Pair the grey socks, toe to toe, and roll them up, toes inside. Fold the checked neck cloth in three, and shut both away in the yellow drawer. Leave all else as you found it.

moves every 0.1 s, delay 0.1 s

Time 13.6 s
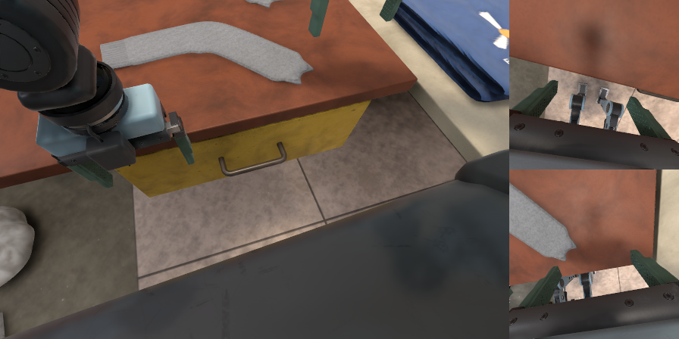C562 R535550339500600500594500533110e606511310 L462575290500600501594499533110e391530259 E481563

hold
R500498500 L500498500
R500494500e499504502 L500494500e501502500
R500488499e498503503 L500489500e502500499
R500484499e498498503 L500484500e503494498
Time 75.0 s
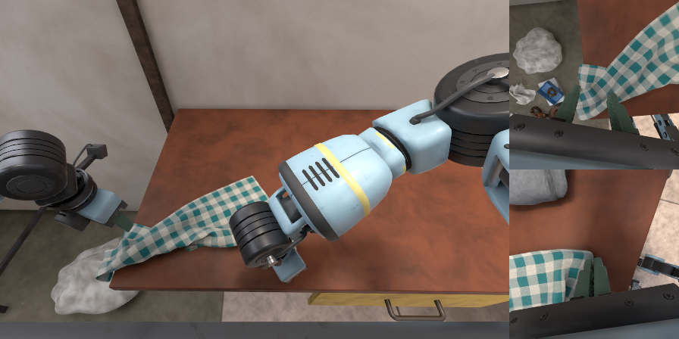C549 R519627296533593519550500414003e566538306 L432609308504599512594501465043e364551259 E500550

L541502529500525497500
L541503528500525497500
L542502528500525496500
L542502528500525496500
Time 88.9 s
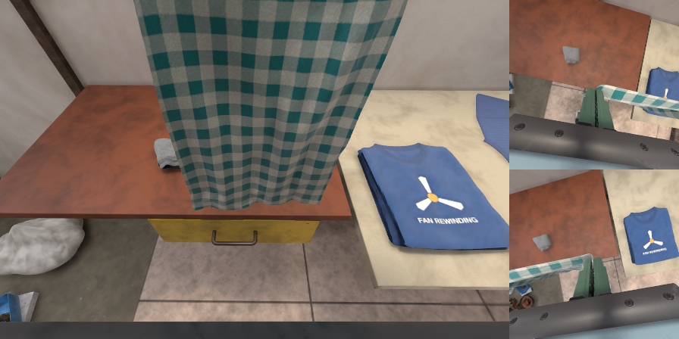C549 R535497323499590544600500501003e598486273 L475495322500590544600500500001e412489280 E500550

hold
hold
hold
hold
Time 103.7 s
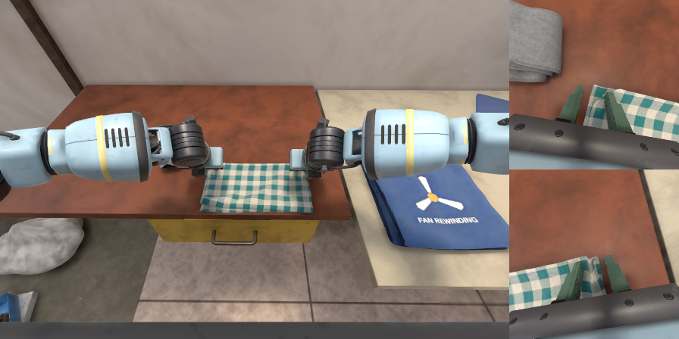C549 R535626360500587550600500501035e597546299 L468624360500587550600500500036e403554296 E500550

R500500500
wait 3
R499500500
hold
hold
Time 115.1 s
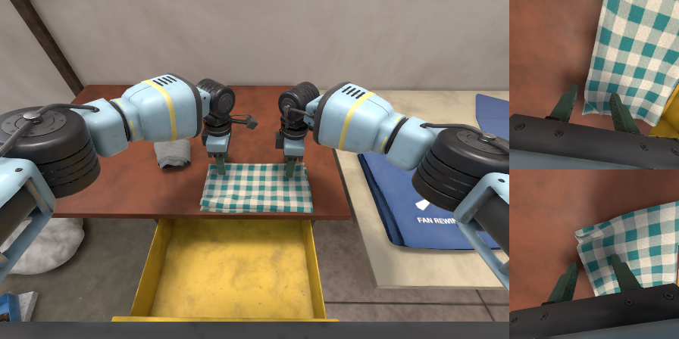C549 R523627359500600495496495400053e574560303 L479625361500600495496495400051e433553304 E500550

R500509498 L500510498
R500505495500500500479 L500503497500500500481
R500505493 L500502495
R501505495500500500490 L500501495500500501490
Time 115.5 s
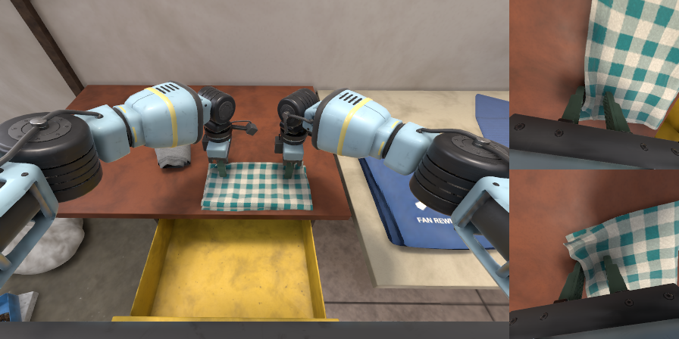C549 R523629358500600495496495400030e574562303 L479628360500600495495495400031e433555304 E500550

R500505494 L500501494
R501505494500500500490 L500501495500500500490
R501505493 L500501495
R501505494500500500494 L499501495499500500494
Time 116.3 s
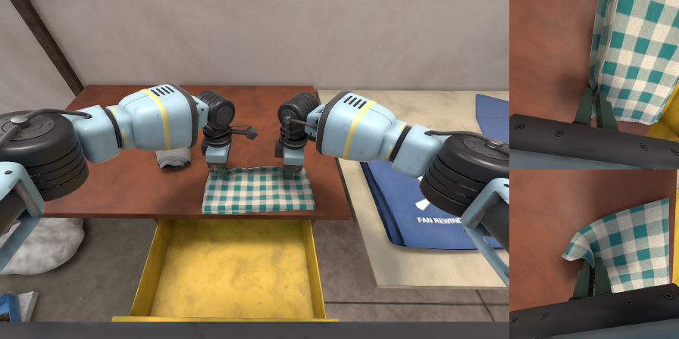C549 R523629354500600495495495400005e578562302 L479628356500600495495495400006e428554303 E500550

hold
L499502500
R501503499500500500500
L499502500500500500490
hold
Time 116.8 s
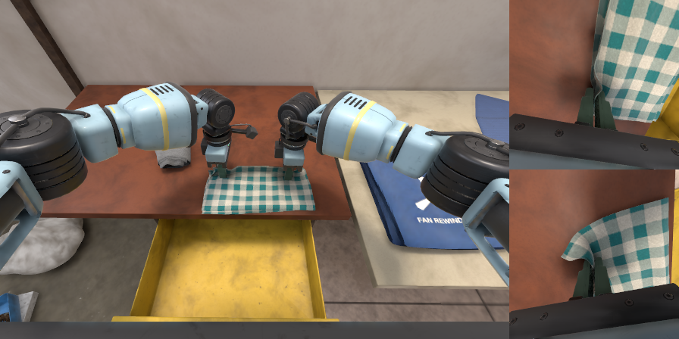C549 R523629353500600495496495400004e578562302 L479627356500600495495495400005e428554303 E500550

hold
hold
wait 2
R501490495 L499490496501500501500
R501476490502500500500 L499476491503500501500
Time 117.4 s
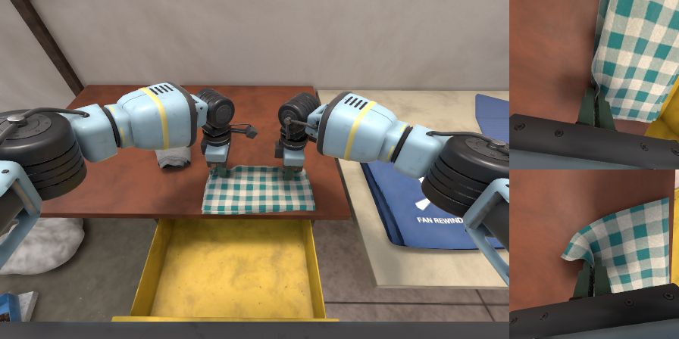C549 R523629353499600495496495400004e578562302 L479627356500600495495495400004e427554303 E500550

R500467488503500500500 L499468489503499500500e481477499
R499466486503500499500 L499466487503499500500e482476498
R498467483503500499500 L498466483503499500500e480477496
R496467480503499500500 L497466478503499500500
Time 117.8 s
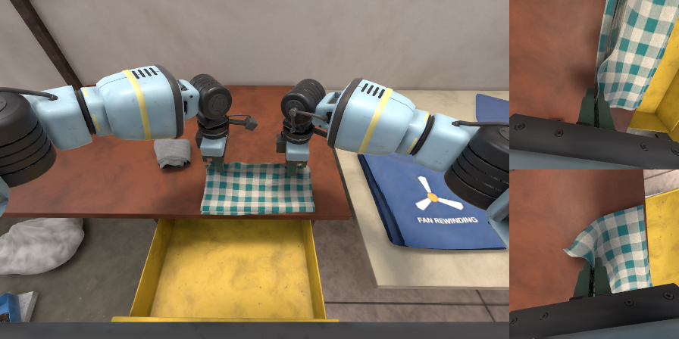C549 R523617348500600499496499400004e585557302 L478614350500600499496499400003e420545302 E500550

R495466475503498500500 L495465473504499500500
R494466471503498500500 L494465469504498500500
R493465469504498500500 L493464467504498500500
R493468471504498500500 L493467468504498500500e480478489
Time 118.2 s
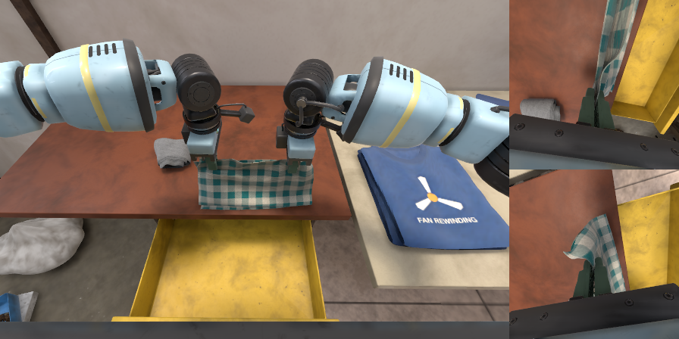C549 R521601337500600505498505400004e591550301 L476599339500600505498505400003e409536299 E500550

R496481482 L496480480e489485493
R499494494 Le497495498
hold
hold
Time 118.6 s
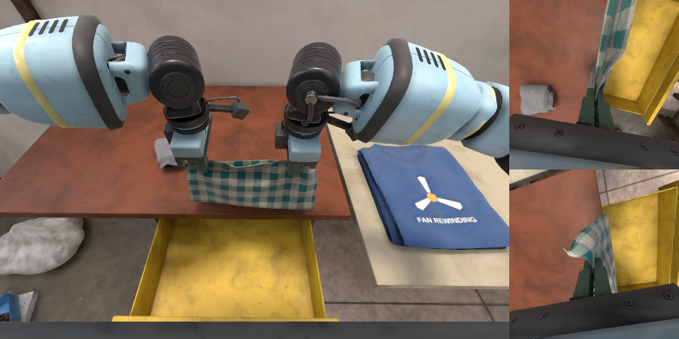C549 R520592329500600509500509400004e594546301 L475590329500600509500509400003e403529296 E500550

hold
hold
hold
R500500500 L500500500
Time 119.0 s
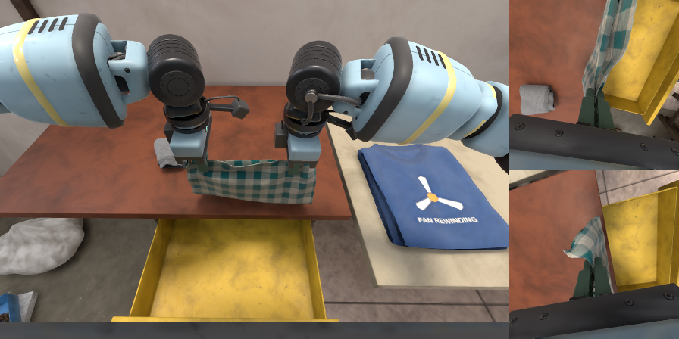C549 R519592329500600509500509400004e593546301 L475590329500600509500509400003e403529296 E500550

L500500499
hold
L500500500
hold
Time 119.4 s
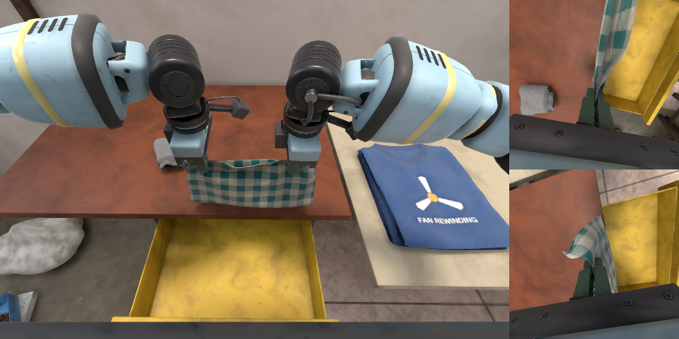C549 R519592329500600508500508400004e593546300 L475590329500600509499509400003e403529295 E500550

hold
hold
hold
hold
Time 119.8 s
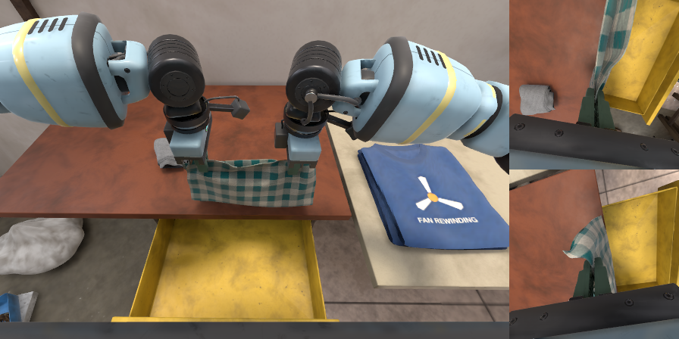C549 R519592329500600508500508400004e593546300 L475590329500600509499509400003e403529295 E500550

hold
hold
hold
hold
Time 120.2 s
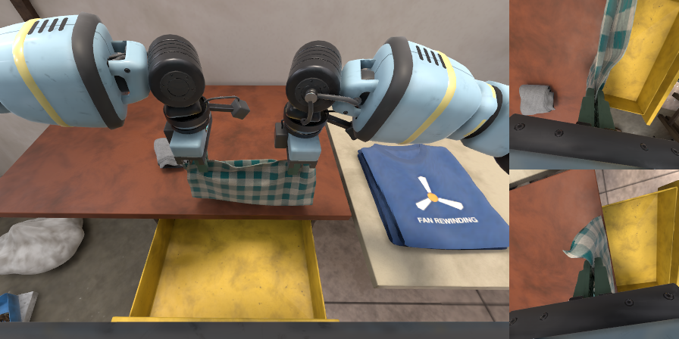C549 R519592329500600508500508400004e593546300 L475590329500600509499509400003e403529295 E500550

hold
hold
hold
hold
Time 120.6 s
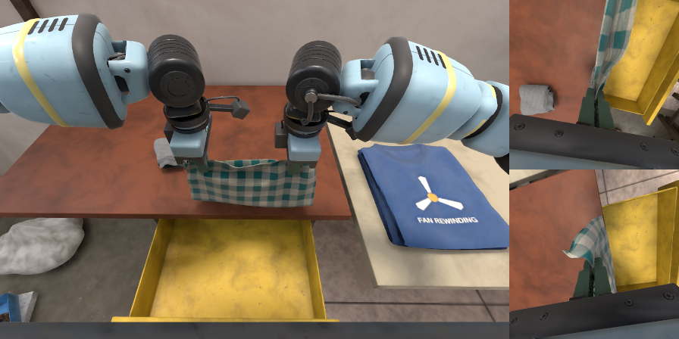C549 R519592329500600508500508400004e593546300 L475590329500600509499509400003e403529295 E500550

hold
hold
hold
hold
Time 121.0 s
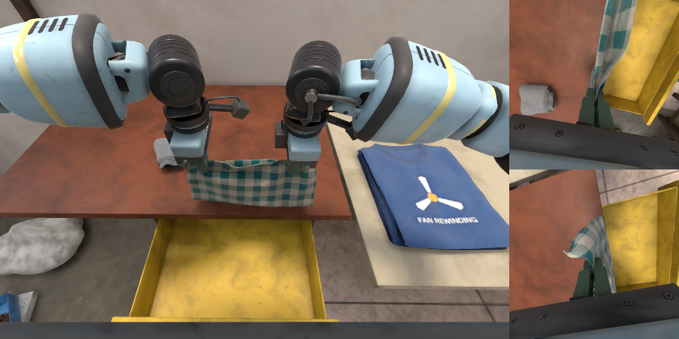C549 R519592329500600508500508400004e593546300 L475590329500600509499509400003e403529295 E500550

hold
hold
hold
hold
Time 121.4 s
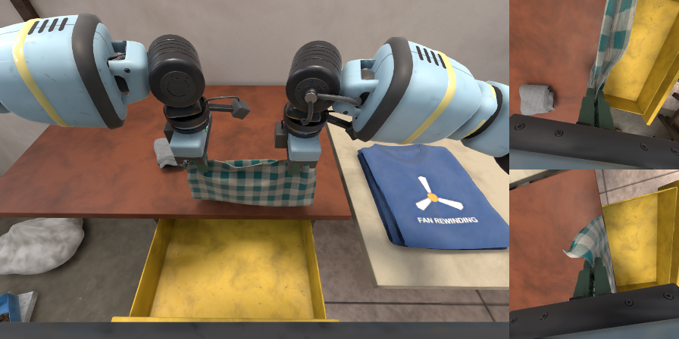C549 R519592329500600508500508400004e593546300 L475590329500600509499509400003e403529295 E500550

hold
hold
hold
hold
hold
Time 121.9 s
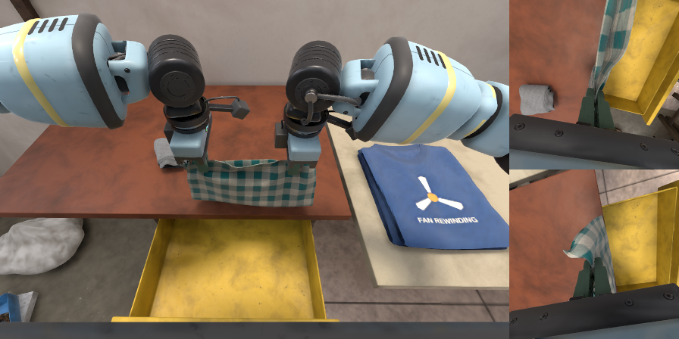C549 R519592329500600508500508400004e593546300 L475590329500600509499509400003e403529295 E500550

hold
hold
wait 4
R503503477499500500500 L503502477499500500500
R506506454497500500500 L506505455497500500500
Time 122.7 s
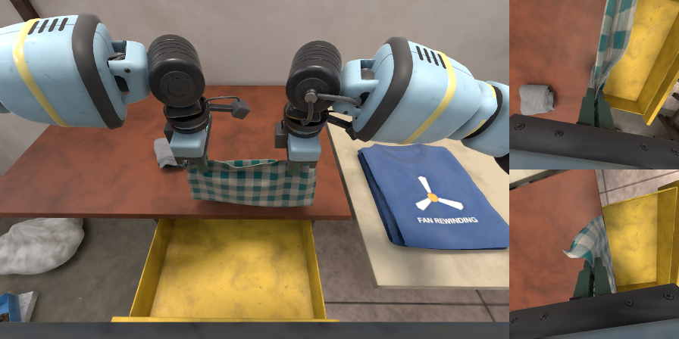C549 R519592329500600508500508400004e593546300 L475590329500600509499509400003e403529295 E500550

R506509447496500500500 L506509448497500500500e496502498
R504513451496500500500 L505513452496500500500e497502499
R502520458496500500500 L503519458496500500500e501507501
R501525463496500499500 L502525463496500500500e501512502
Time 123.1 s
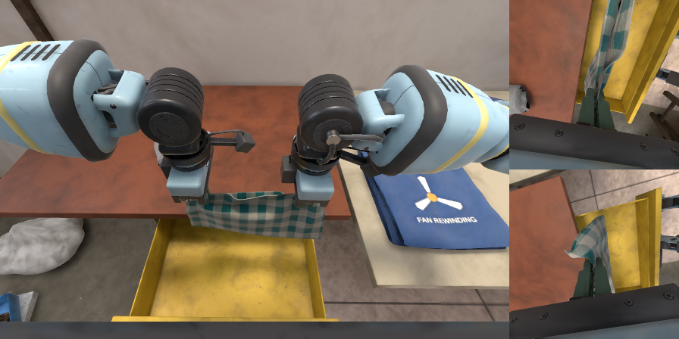C549 R522597309500600504500504400004e599549298 L477594309500600504499504400003e401530295 E500550

R500528465496500499500 L501528466496500500500e502515503
R500530466496500500500e501518497 L500530467496500500500e502517503
R500531467496500501500e501518496 L500531467497500500500
R500530469497500500500e499519495 L501530469497500500500
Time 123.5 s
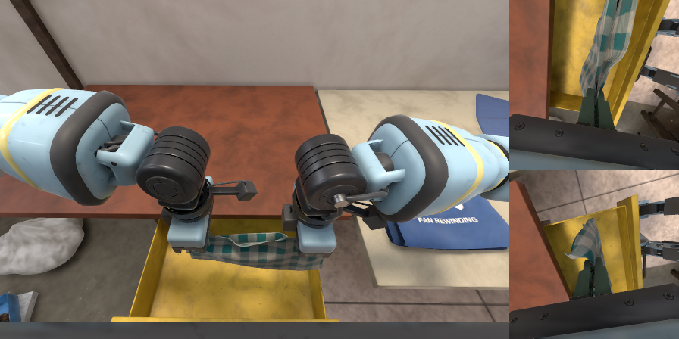C549 R522608292500600498500498400004e600557296 L477606293499600498500498400003e402536296 E500550

R500531471497500500500 L500531471497500500500
R499531475497500500500 L500531475498500499500
R499532480 L499532480498500500500
R500532485498500500500 L500532485498500500500
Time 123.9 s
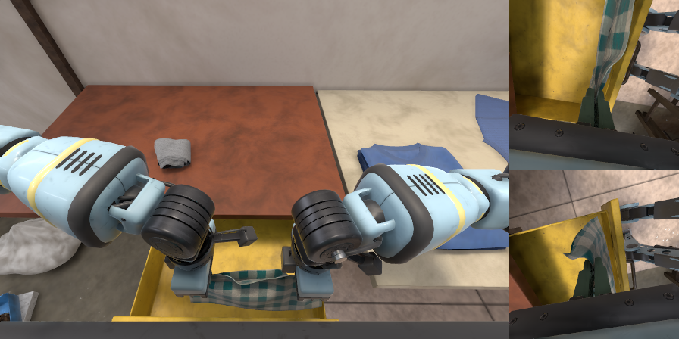C549 R522623280500600494499494400004e599566294 L478621280500600495499495400003e404546297 E500550

R501532490 L500532490
R500532494 L499532494499500500500
R500531499 L500531499
R500530504 L500529504
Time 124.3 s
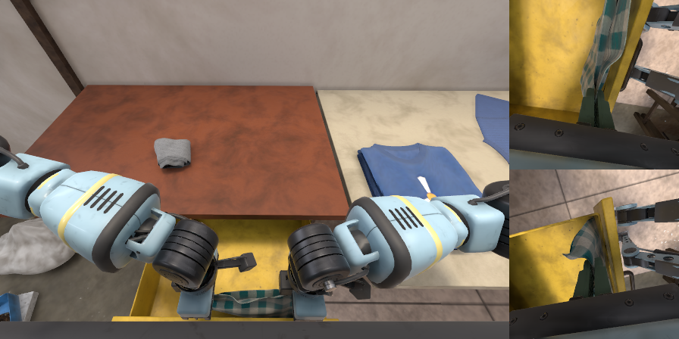C549 R522637275500600492499492400004e599575291 L477635275500600492499492400003e406557296 E500550

R501526511501500500500 L500526511501500500500e504511499
R501523517502500500500e499503499 L500524517502500500500e504507500
R501522522503500500500 L500522521503500500500
R501521524504500500500 L500521523504499500500
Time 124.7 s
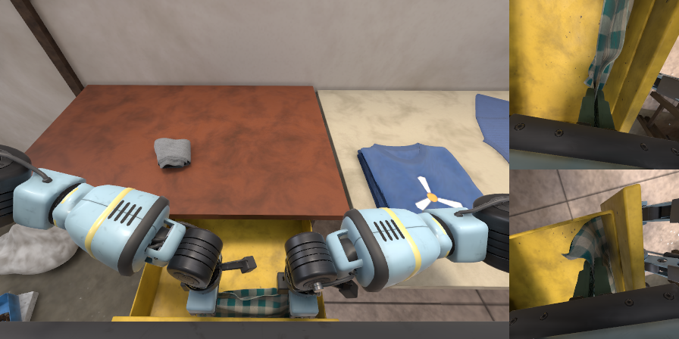C549 R522649279500600493499493400004e598579289 L478647280500600493499493400003e407562296 E500550

R500520524504500500500 L500520524504499500500
R500520524505500500500 L499520524505500500500
R501520525505500500500 L500520524505500500500
R501520525505500500500 L500520524505500500500
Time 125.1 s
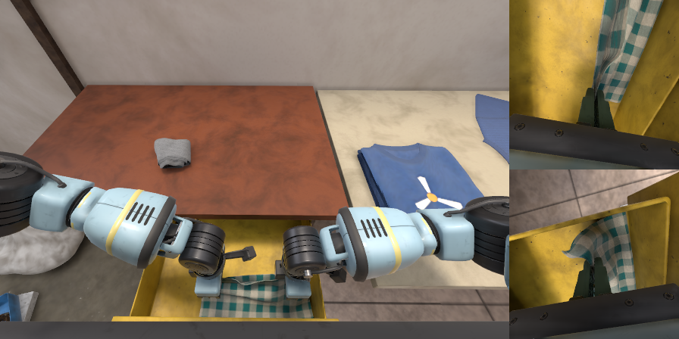C549 R522658290500600499499499400004e597581289 L478656291500600500500500400003e409566295 E500550

R501519523505500500500 L500520523505500500500
R500519521505500500500 L500519522505500500500
R500518519504499500500 L500519518504500500500e507507500
R501517515504500500506 L499517515504500500510e507506500
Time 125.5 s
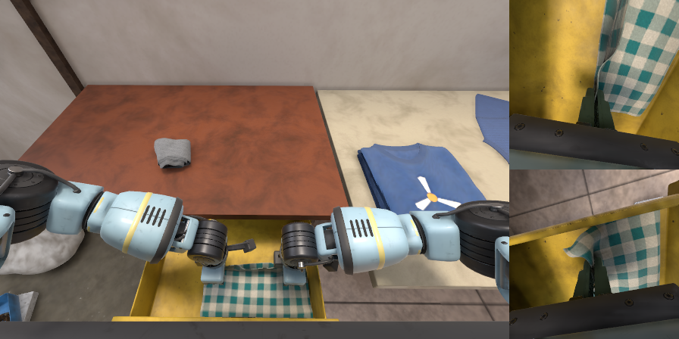C549 R522667300501600507499507400004e594584288 L478665301500600507500507400003e412571295 E500550

R501509511504500501500 L500509511504500500507
R500502508504500501510 L500502508504500500516
R500499507504500500500 L500499506503500500500
R500499506503500500510 L500499506503500500520
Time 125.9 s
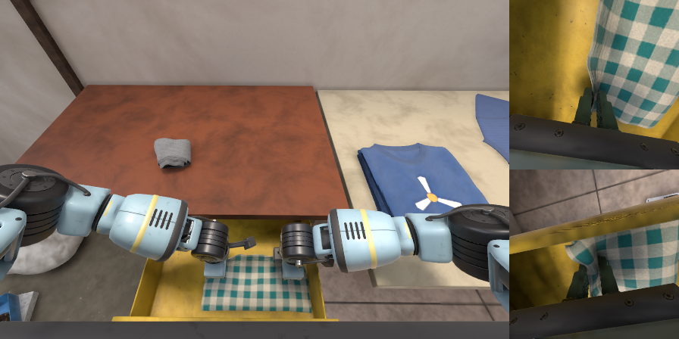C549 R523672306500599512500512401020e593585288 L478670306500599512500512401010e414572295 E500550

R500498506503500500500 L500498507503500500500
R500497506503500500500 L500497507504500500500
R500488506506500500500 L500488507506500499500
R500480506508500500500 L500480505507500499500
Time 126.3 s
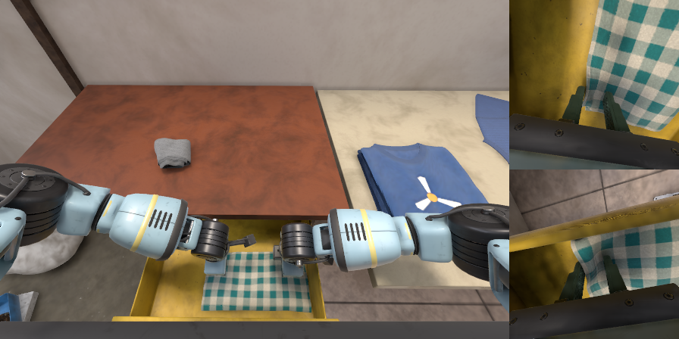C549 R523671308500599517500517401030e593585288 L478669309500598517499517402030e414572295 E500550

R500485503 L501485503505500500500
Re500496503
L500500500
hold
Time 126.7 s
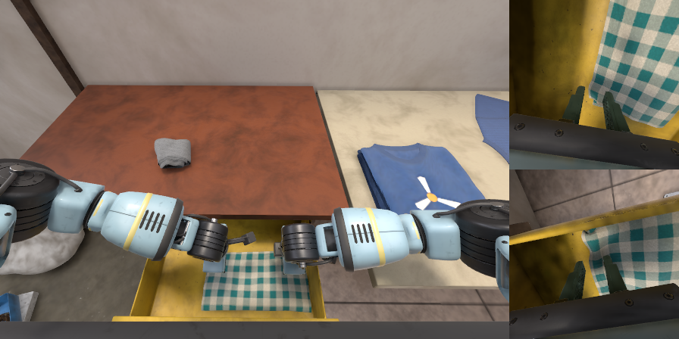C549 R523665310500597524500524403030e595583289 L478663311500597524500524403030e412570295 E500550

hold
hold
R500486495 L500486494499500500500
R499471489498500500500 L500471489498500500500e494482504
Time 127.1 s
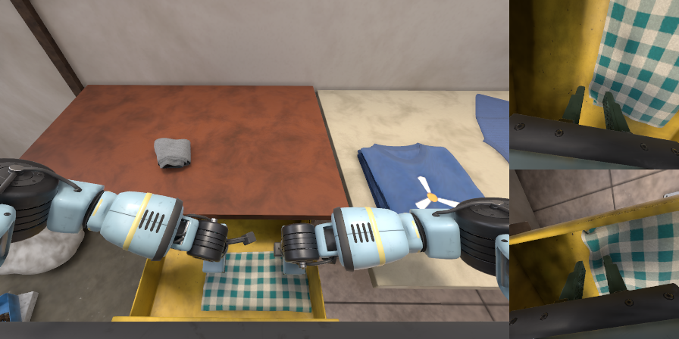C549 R523665309500597524500524403030e594582289 L478662310500597524499524403030e412569295 E500550

R499464487497500500500 L500464488498500500500e493477504
R500462486497500499500 L500462487497500500500e492477503
R500457487497500499500 L500457488497500500500e492474503
R499454488497500500500 L500453488497499500500
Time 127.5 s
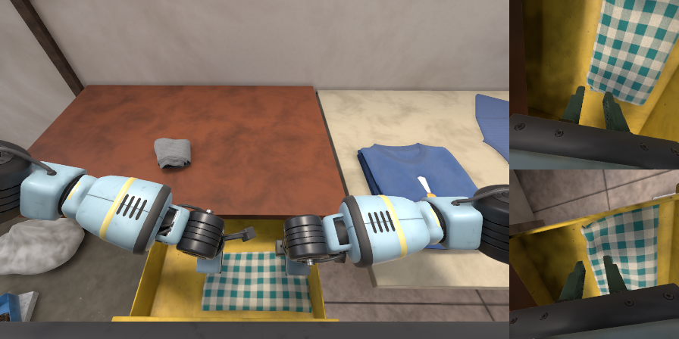C549 R522648304500598520500520402030e598576291 L477646304500598520499520402030e408560297 E500550

R501452489497500500500 L499452491496498500500
R504454491496500500506 L496454495496497500540
R508459496 L492458503497492499540
R512464501498499500500e513476500 L487464513498487498540e483477493
